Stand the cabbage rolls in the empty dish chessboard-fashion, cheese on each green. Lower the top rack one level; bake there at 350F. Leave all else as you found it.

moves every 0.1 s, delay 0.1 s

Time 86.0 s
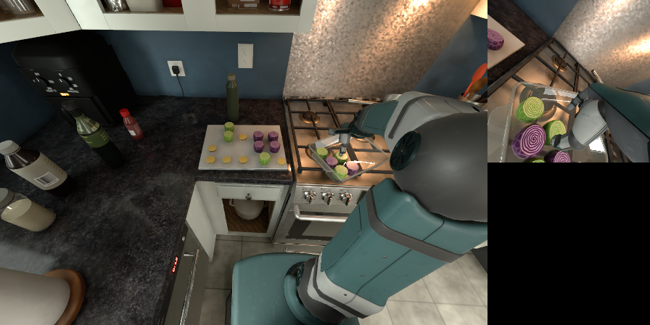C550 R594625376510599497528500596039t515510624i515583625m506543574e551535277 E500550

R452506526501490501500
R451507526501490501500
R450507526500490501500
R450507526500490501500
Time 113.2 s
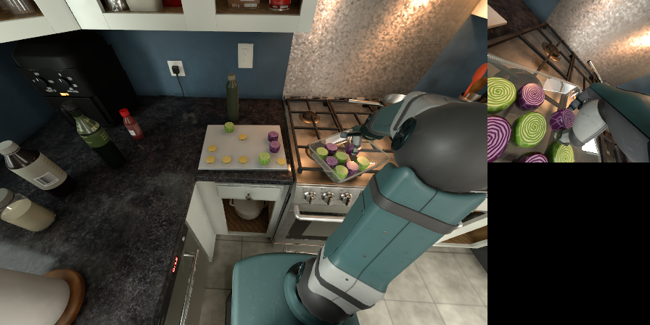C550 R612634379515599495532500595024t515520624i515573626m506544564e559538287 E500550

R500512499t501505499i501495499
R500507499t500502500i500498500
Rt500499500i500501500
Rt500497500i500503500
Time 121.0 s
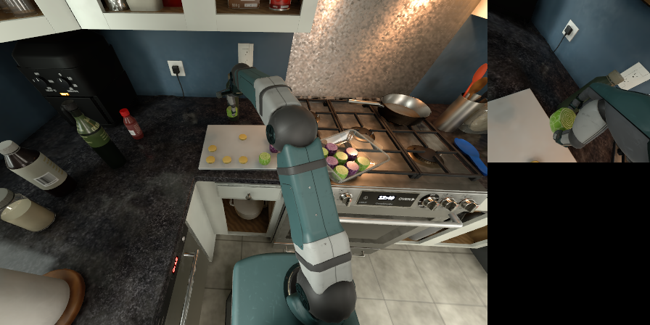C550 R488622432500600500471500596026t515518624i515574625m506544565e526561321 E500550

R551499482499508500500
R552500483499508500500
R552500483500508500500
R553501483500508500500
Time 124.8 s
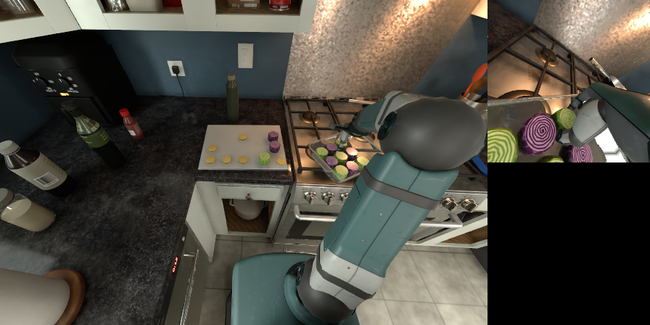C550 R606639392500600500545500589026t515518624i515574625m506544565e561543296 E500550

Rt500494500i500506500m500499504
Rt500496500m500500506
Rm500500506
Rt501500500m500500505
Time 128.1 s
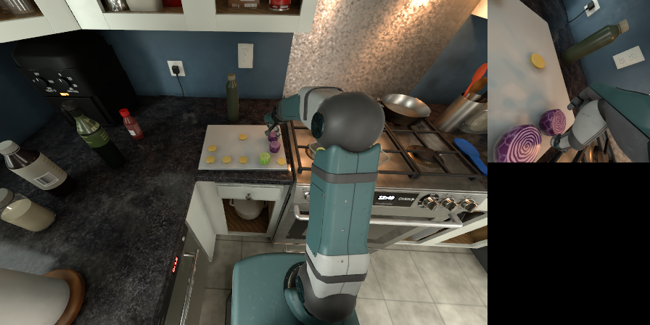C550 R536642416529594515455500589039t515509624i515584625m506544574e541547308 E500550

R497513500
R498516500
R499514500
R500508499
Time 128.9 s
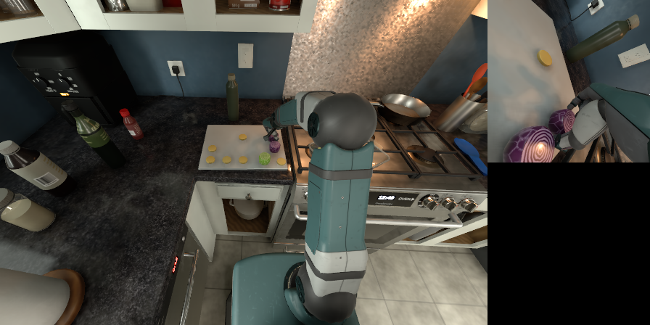C550 R535649416529595515455500589037t515511624i515582625m506544574e541549311 E500550

Rt500504500i500495500
Rt500504500i500495500
Rt500504500i500495500
Rt500499500i500499500
Rt500504500i500496500m500500499
Rt501506499i501494499m500500497
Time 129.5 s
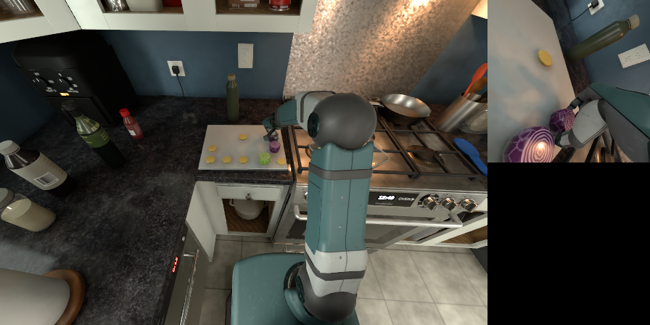C550 R535649416529595515455500589030t515515624i515576625m506544573e541549311 E500550

hold
Rt501508499i501493499m500500497
Rt500508499m500500497
Rm500500497
Rm500500497
R500497500
R500483500t500506500m500500497
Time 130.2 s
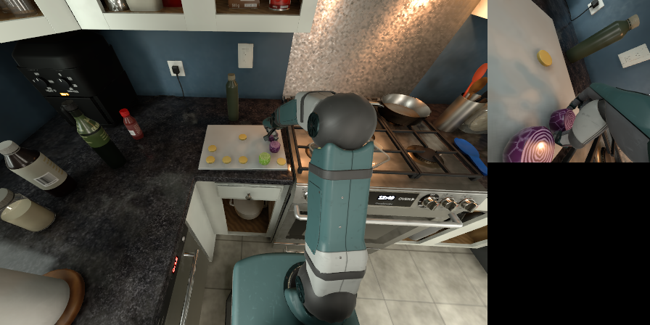C550 R535649416529595515455500589027t515517624i516574625m506544568e541549311 E500550

R500466500
R501454499
R504451498t500507499i500493499m500501499
R515455494500503500500
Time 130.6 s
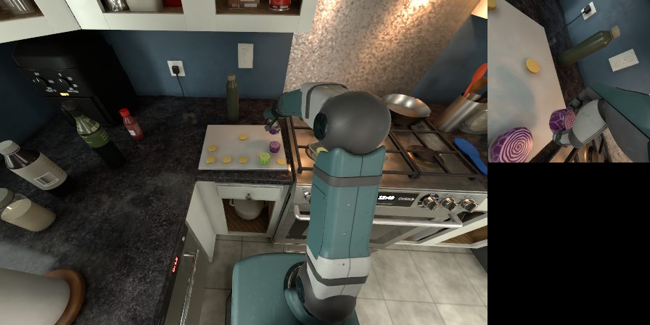C550 R535634416529594515455500589027t515517624i516574625m506544565e541546306 E500550

R528464488500505500500
R539478482500507500500
R546492479500509500500
R549499479499510500500
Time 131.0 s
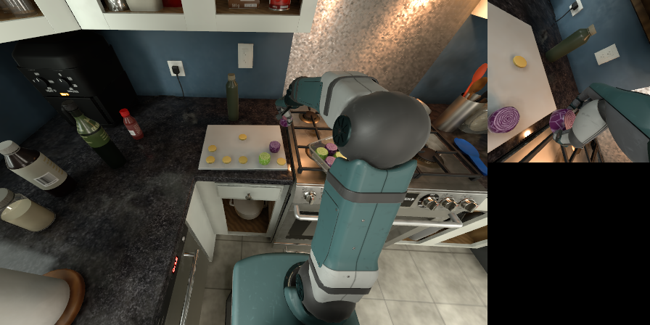C550 R550621409530595512464500593026t515518624i515573625m506545565e545540294 E500550

R550500479499510500500
R550500478500510499500
R550500478500510499500
R550501478500510500500
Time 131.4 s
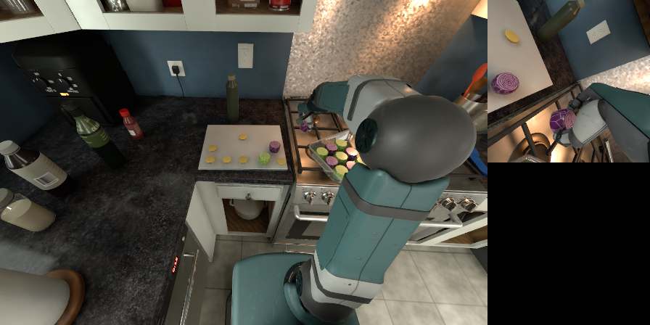C550 R568621401532595508476500597026t515518624i515573625m506545565e548538289 E500550

R550500478500511500500
R551500477500511500500
R551500478500511499500
R551501478499511499500
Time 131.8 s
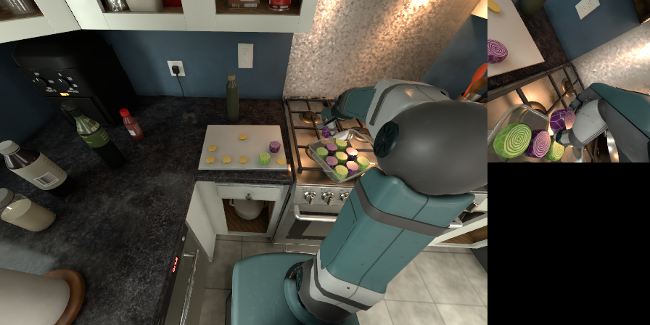C550 R589621391532595503492499600025t515519624i515573625m506545565e551537284 E500550

R551500478499511500500
R551500477500511500500
R550500477500511499500
R550500477500511499500
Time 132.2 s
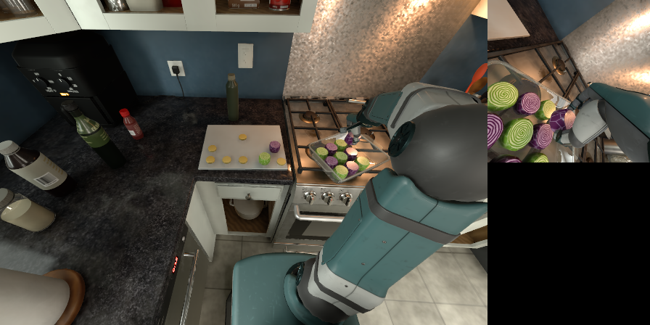C550 R610621382532595497509500600025t515519624i515573625m506545565e555537283 E500550

R549502478500510500500
R540510482499508500500
R529516486500506499500
R516512492500503499500
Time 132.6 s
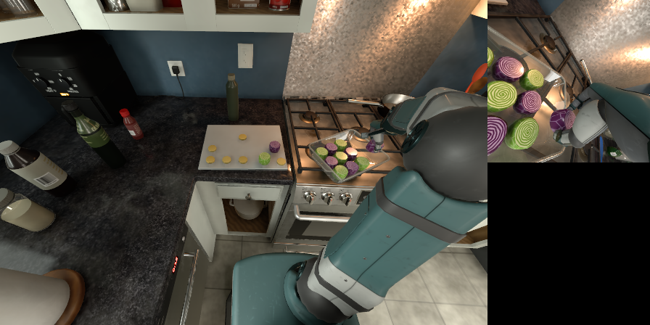C550 R628625373532595492523500597025t515519624i515573625m506545565e560538284 E500550

hold
R502500499
hold
hold
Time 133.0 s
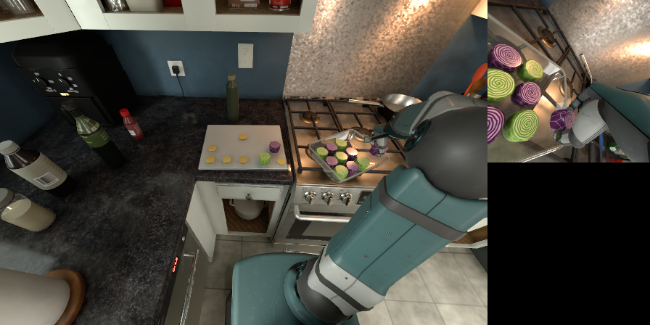C550 R630626373532594492524500597025t515519624i515572625m506545565e561538284 E500550

hold
hold
R500512500
R500523500
R500525500
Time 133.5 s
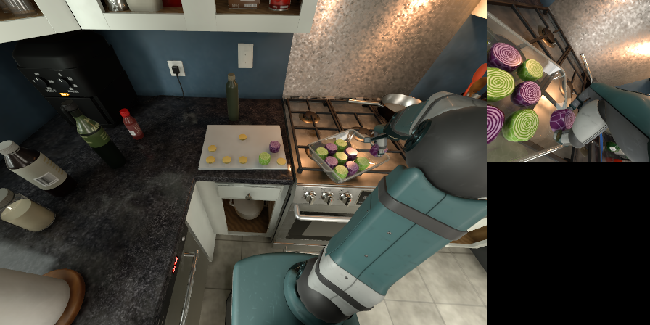C550 R630630373532594492524500597025t515519624i515572625m506545565e563539286 E500550

R500521500
R499516499
R499513500
R500507500t500502500i500498500
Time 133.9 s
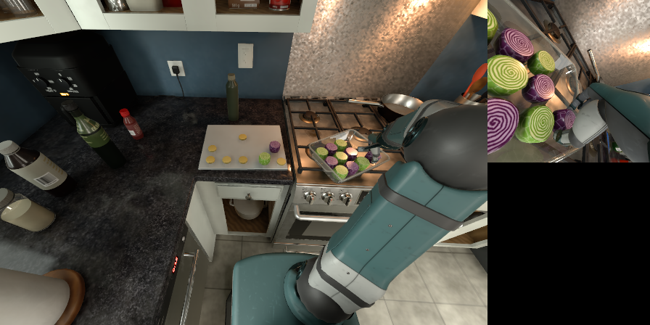C550 R630637372532594492524500597025t515519624i515572625m506545565e564540288 E500550

Rt500499500i500501500
Rt500497500i500503500
Rt500495500i500505500
Rt500495500i500506500m500499504
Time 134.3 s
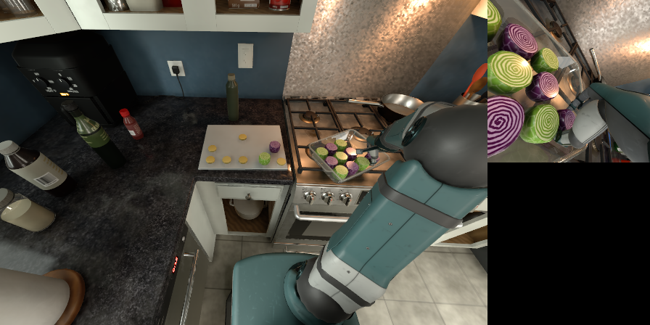C550 R630639372532594492524500597027t515517624i515574625m506545565e565541289 E500550

Rt500497500m500500506
Rt500499500m500500506
Rm500499505
Rm500499504
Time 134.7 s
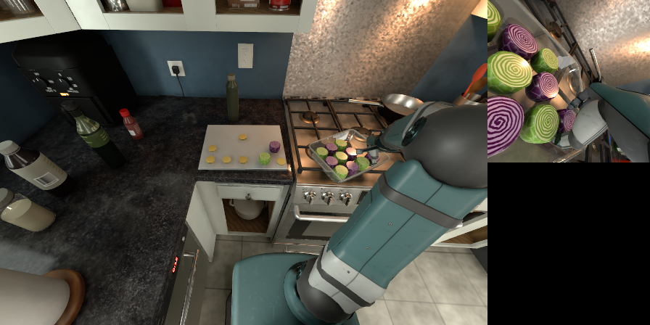C550 R630639372532594492524500597034t515513624i515580625m506544570e565541289 E500550

hold
hold
R500483500
R497466501t500496500i500504500
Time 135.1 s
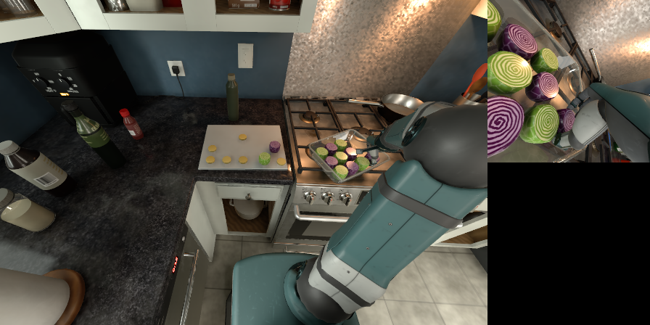C550 R630639372532594492524500597034t515513624i515580625m506543574e565541289 E500550

R483462501500498501500
R469469502500496501500
R456483503500494501500
R449497504500492502500
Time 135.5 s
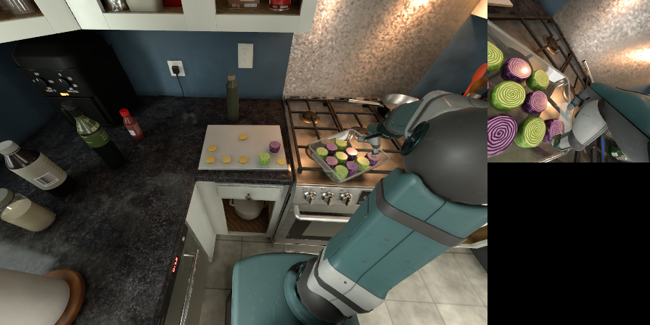C550 R621624373532595494519500598039t515510624i515584625m506543574e558537282 E500550

R446504505500492502500
R445505505500491502500
R444505505500491502500
R443505505500491502500
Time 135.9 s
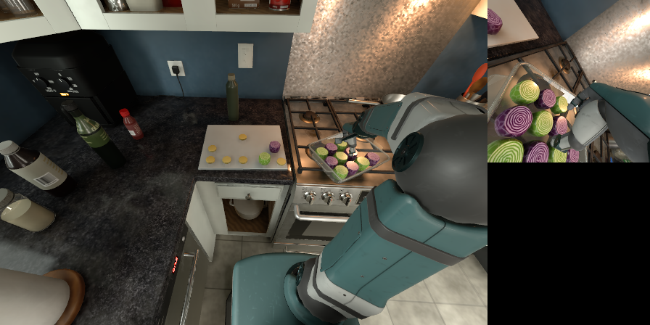C550 R599625375530595498507500600039t515509624i515584625m506543574e551535276 E500550

R443505505500490502500
R443504505500490502500
R442505506500489503500
R442505506500489503500
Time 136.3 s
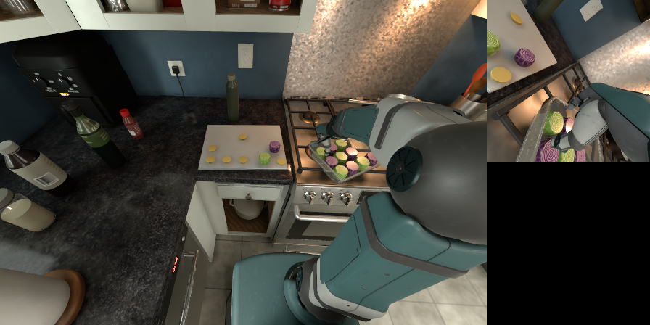C550 R575627376527596502492500600039t515509624i515584625m506543574e547534272 E500550

R442505505500489502500
R442505505499489502500
R442505505499489502500
R442505505499489502500
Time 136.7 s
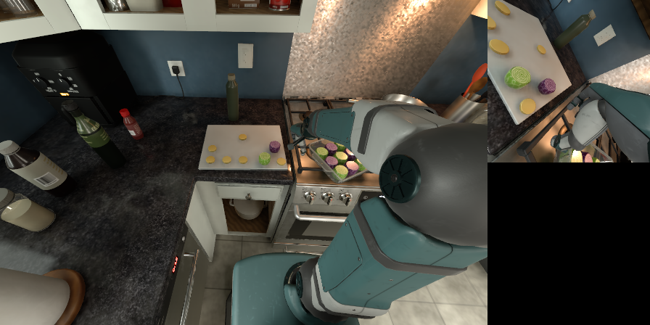C550 R552629378524597506475500597039t515509624i515584625m506543574e545534271 E500550

R442505505500489502500
R443506505500490502500
R453513503499492502500
R466520502499494501500
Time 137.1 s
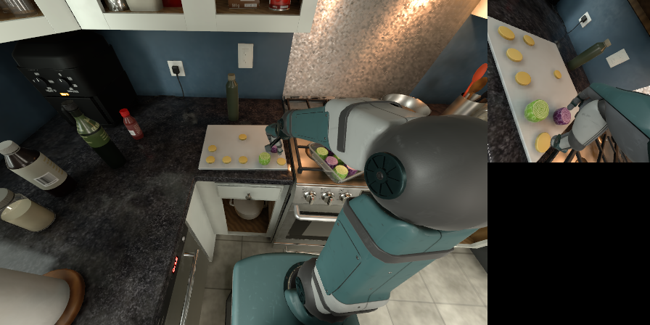C550 R528633380521598508460501591039t515509624i515584625m506543574e542535276 E500550

R480515501500497501500
hold
hold
R499500500
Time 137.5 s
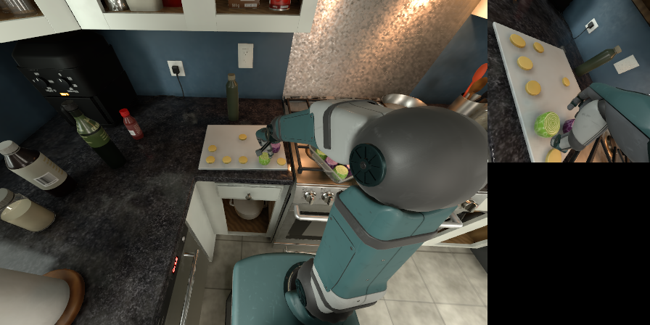C550 R523636381519598509457500590039t515509624i515584625m506543574e541535279 E500550

hold
hold
hold
R499509500
R499518500
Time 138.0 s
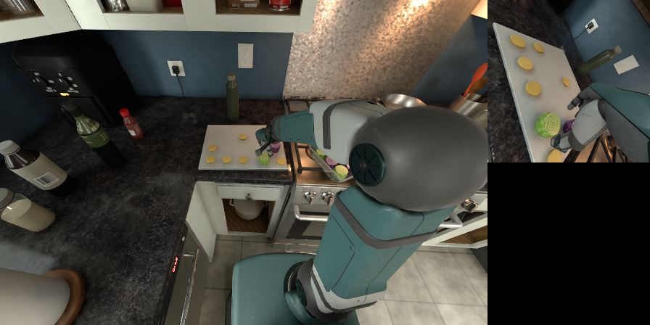C550 R523637381519598509457500590039t515509624i515584625m506543574e541535279 E500550

R499521500
R500518499
R500516499
R500515500
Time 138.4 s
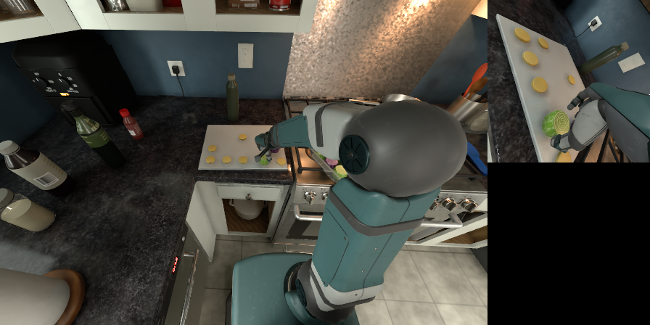C550 R522644381519598509457500590039t515509624i515584625m506543574e540536284 E500550

R500510500
hold
hold
Rt500506500i500494500
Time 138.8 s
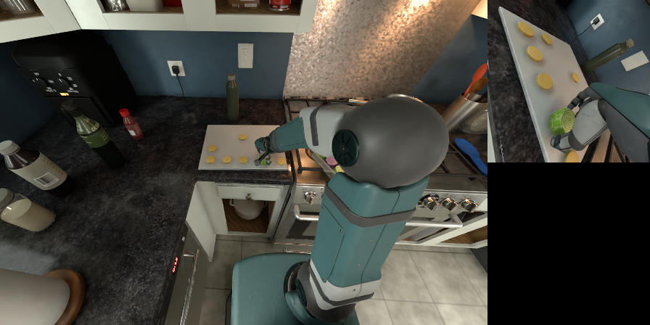C550 R522649381519598509457500590039t515509624i515584625m506543574e539537287 E500550

hold
Rt500506500i500495500
Rt500504500i500495500
Rt500503500i500495500
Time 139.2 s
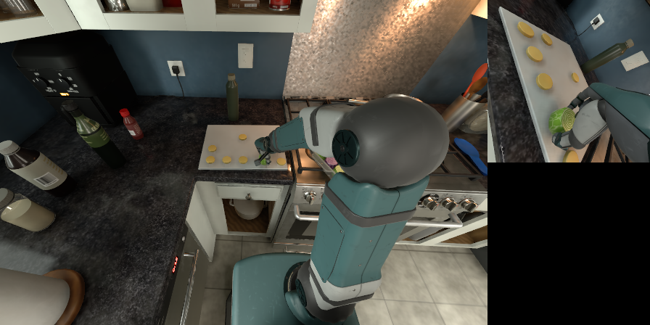C550 R522648381519598509457500590030t515515624i515577625m506543574e539537287 E500550

Rt501500500i500499500
Rt501504500i501496500m500500499
Rt501506499i501495499m500500497
Rt500508499i501493499
Rm500500497
Rm500500497
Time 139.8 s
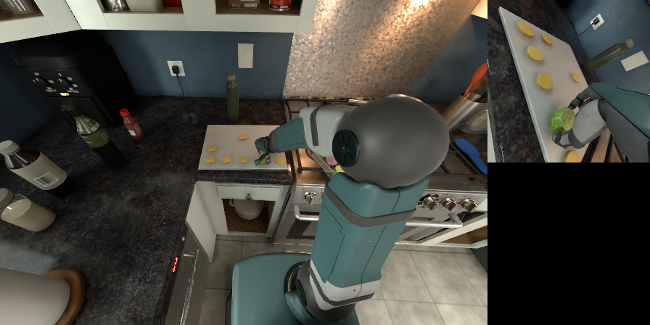C550 R522648381519598509457500590028t515516624i515576625m506544571e539537287 E500550

Rm500500497
Rm500500497
R500497500
R500482500i500494500m500500497
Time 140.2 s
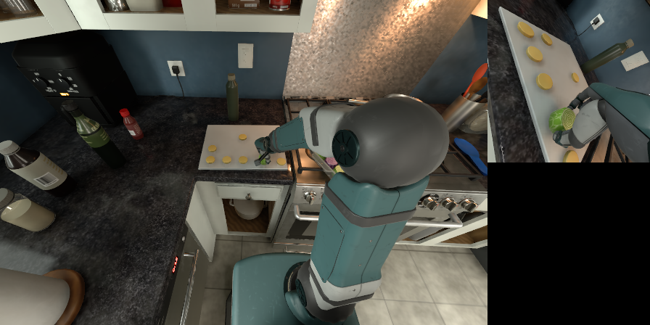C550 R522648381519598509457500590027t515517624i515575625m506544567e539537287 E500550

R500464500
R501451500
R506447500500501500500t500507500i501493499m500501499
R521455501500505500500
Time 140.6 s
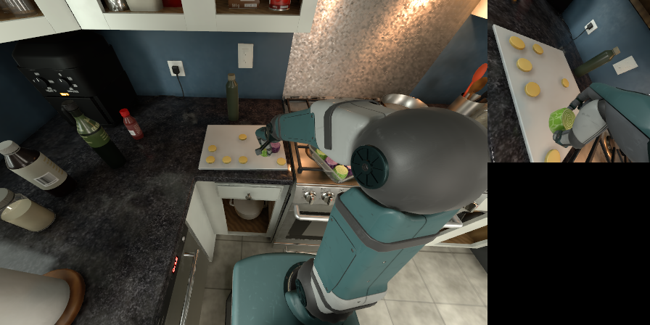C550 R523630381519598509458500591026t515518624i515574626m506544565e541534275 E500550

R537467502500509500500
R549482503500511500500
R555494504500512499500
R558500503500513499500
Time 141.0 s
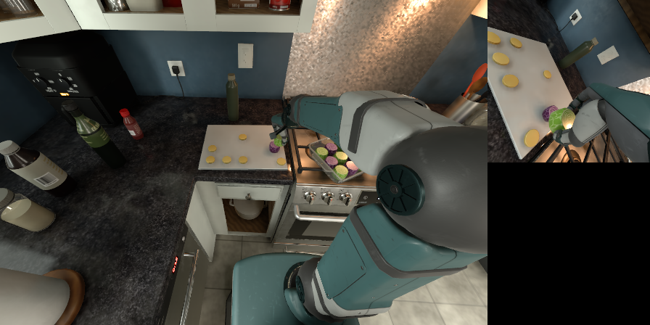C550 R539620381520598507470500595026t515519625i515574625m506545564e543534270 E500550

R559502503500514500500
R560502503500514500500
R560501503500513499500
R560501502500512499500t500507499i500493499
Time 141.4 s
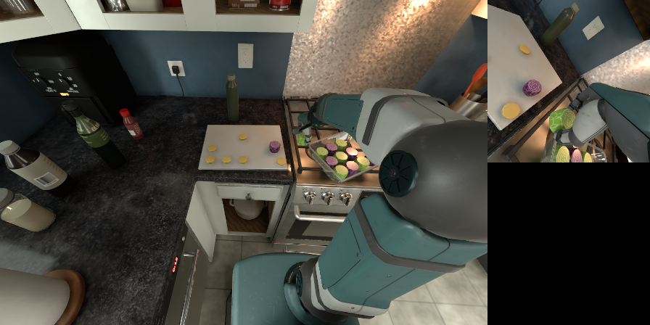C550 R562621383521598502489500599025t515519625i516573625m506545564e545534272 E500550

R561501502500512499500
R561501502500512499500
R561502502500512500500
R560502502500512500500
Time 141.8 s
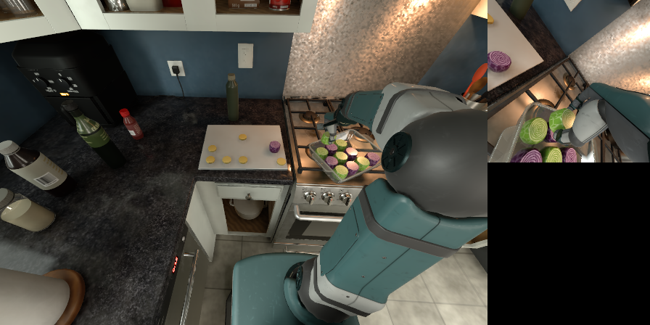C550 R587621384521598498507500600024t515519625i515573625m506545564e549535278 E500550

R560502502500511499500
R560501502500510499500
R558503501500509499500
R548511501501508499500
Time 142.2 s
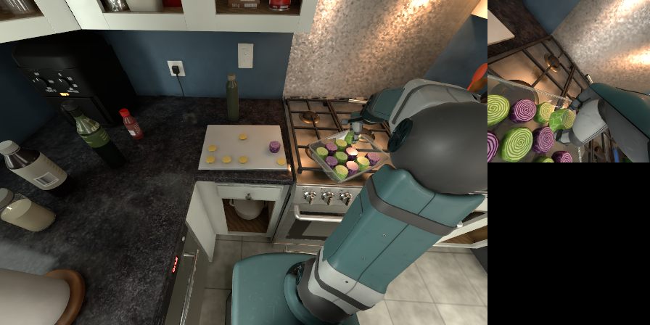C550 R611621385520598494523501597024t515519625i515573625m506545564e556538285 E500550

R536517500501506499500
R520513500
R508505500
R501501499
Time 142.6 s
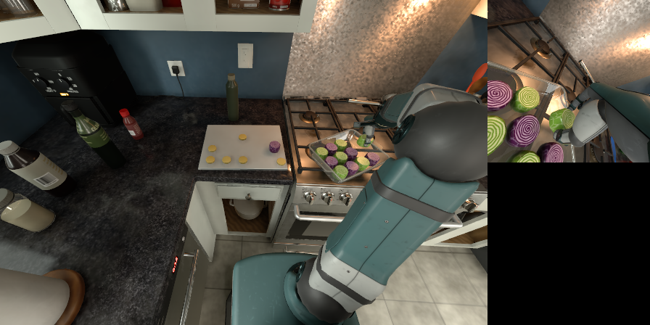C550 R623626385520598494530500596024t515520624i515572625m506545564e563541291 E500550

hold
hold
hold
hold
R500511500
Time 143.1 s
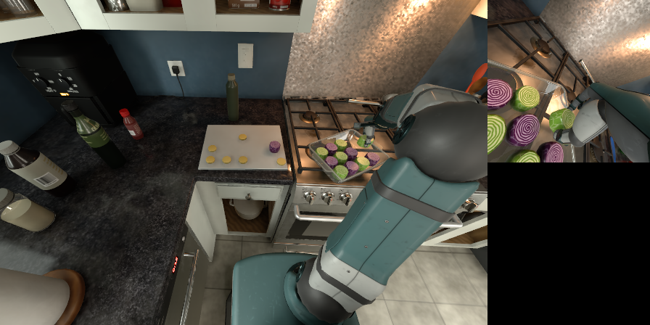C550 R624626385521598494529500596024t515520624i515572625m506545564e563541291 E500550

R500523500
R500526500
R500522500
R500516500
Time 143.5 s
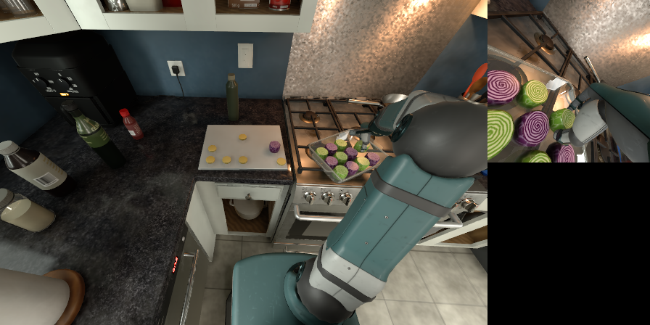C550 R624635385521598494529500596024t515520624i515572625m506545564e565542293 E500550

R500512500t500505499i501495499
R500507500t500502500i500498500
Rt500499500i500501500
Rt500497500i500503500
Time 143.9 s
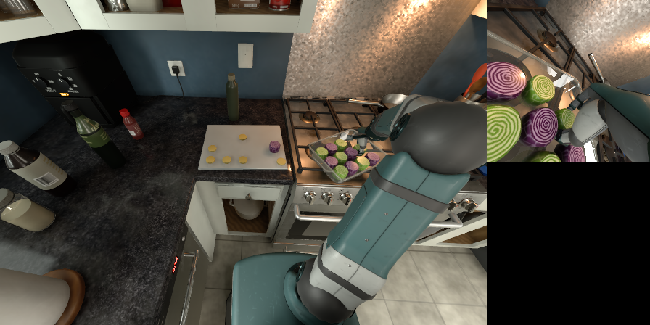C550 R624639385521598494529500596025t515519625i515573625m506545564e566544295 E500550

Rt500495500i500505500
Rt500494500i500507500m500499504
Rt500496500i500505500m500499507
Rm500499507
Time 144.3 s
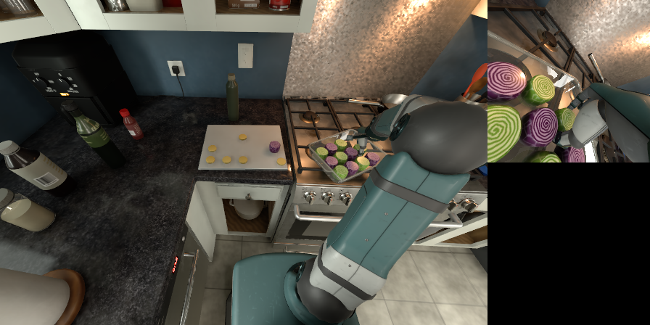C550 R624639385521598494529500596033t515513625i515580625m506543568e566544295 E500550

Rm500500505
Rm500500503
hold
Rm500500501
Rt500501500
R500497500
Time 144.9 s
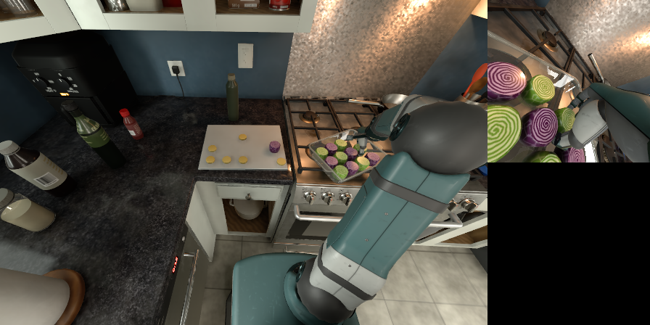C550 R624639385521598494529500596034t515513624i515580625m506543574e566544295 E500550

R500483500
R497469500t500496500i500504500
R485464502500499501500
R472469504500497502500
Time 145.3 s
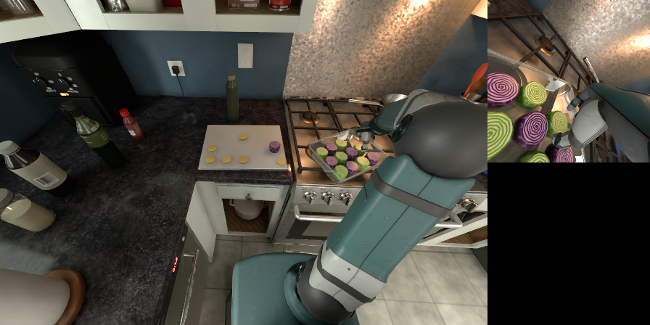C550 R621629386520598494529500596038t515511625i515583625m506543574e563541291 E500550

R460483507500495502500
R452498508501494502500
R449506509501494503500
R448507509501494503500
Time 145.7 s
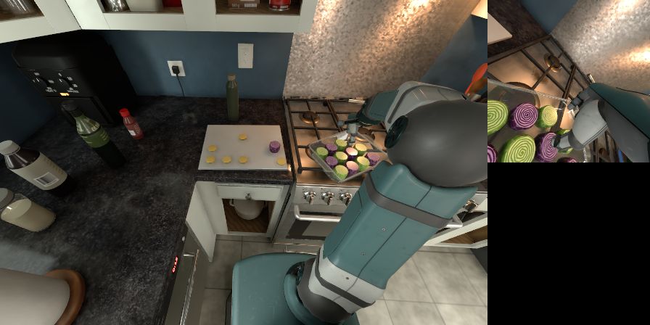C550 R602626388517598497521500598039t515510624i515584625m506543574e556538288 E500550

R447506509500493503500
R447507509500493503500
R447507509500493503500
R446506509500493503500
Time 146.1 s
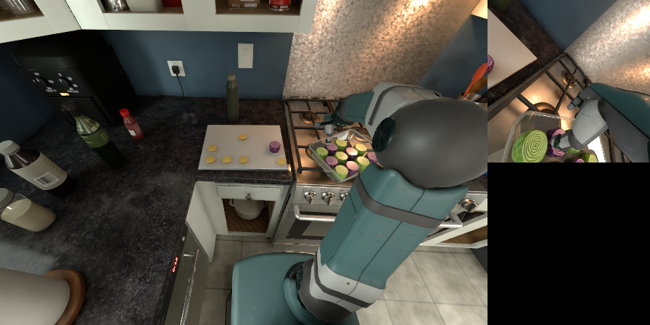C550 R583628392514599498512500599039t515510624i515584625m506543574e553538287 E500550

R446506509500493503500
R446507509500493503500
R446507509500493503500
R446506509500493503500
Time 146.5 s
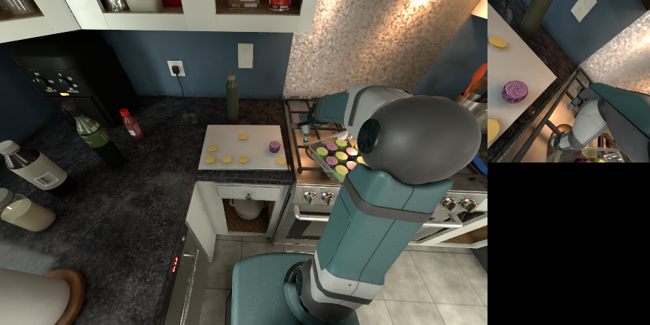C550 R558631396510600500500500600039t515510624i515584625m506543574e547538289 E500550

R447508509500493503500
R450512508500494503500
R462521506500496502500
R476527503500497502500
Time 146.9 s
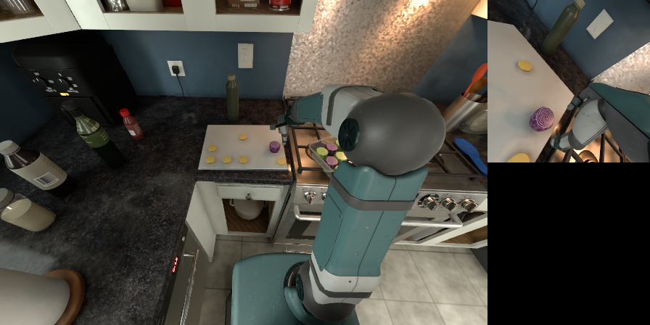C550 R539637399506600500491500600039t515510624i515584625m506543574e543540294 E500550

R489520501
hold
hold
hold
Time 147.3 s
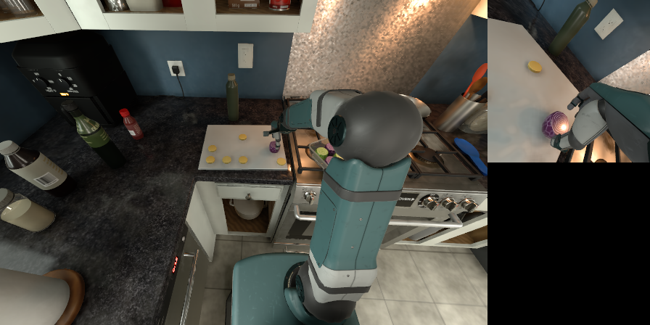C550 R536642399505600500490500599039t515510624i515584625m506543574e543541297 E500550

hold
R500507500
R499513499
R499516500
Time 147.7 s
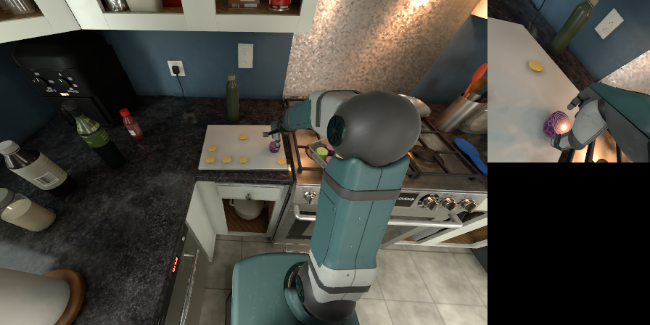C550 R536644399505600501490500599039t515510624i515584625m506543574e542541298 E500550

R500513500
R501508499
hold
R500500500
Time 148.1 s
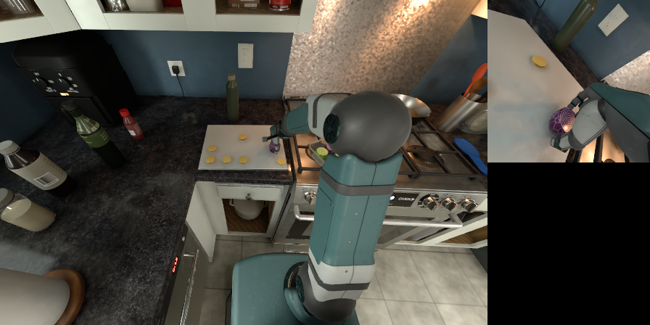C550 R536649399505600500490500599039t515510624i515584625m506543574e542543300 E500550

Rt500505500i500495500
hold
Rt500505500i500495500
Rt500504500i500495500
Ri500495500
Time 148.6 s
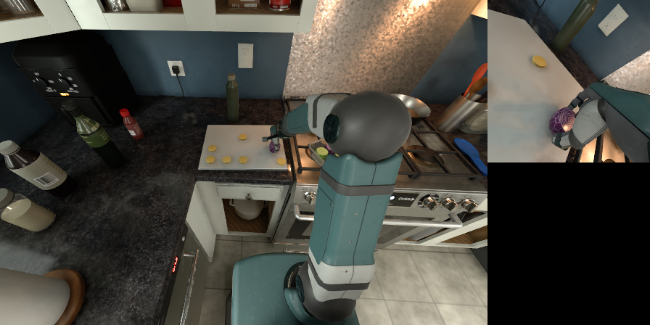C550 R536649399505600500490500599032t515514625i515579625m506543574e542543300 E500550

Rt500503500i500495500
Ri501497500
Rt501506499i501494499m500500497
hold
